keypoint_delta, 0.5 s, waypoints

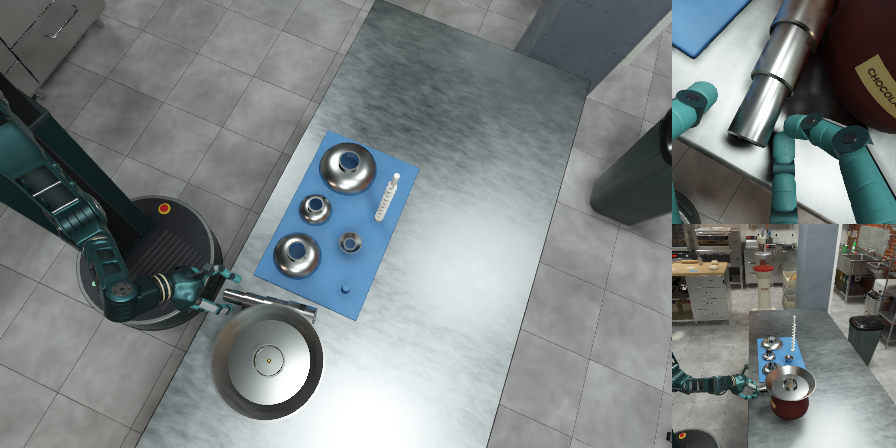R -192 1093 184, 69 69 -20, -27 0 -96, 39, tips 0 -65 152, 8 4 152, -8 5 153. Base. Camera 2019, 6 94 34, 100 -6 0

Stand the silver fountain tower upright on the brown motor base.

R504504504499499496502499505t500513500i500500500m501500500 B500500500
